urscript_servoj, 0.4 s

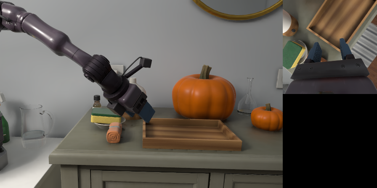R joints 24 49 5 70 52 51 85, 583 -101 89, 54 49 -68, 67 -74 1, 54. Camera 588 -704 264, -1 98 -20, 100 1 2
servoj([0.4213, 0.8526, 0.0801, 1.2182, 0.9121, 0.8856, 1.4819])
rq_move(109)

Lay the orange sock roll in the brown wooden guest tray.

servoj([0.3997, 0.9125, 0.0704, 1.0455, 0.6984, 1.2452, 1.3474])
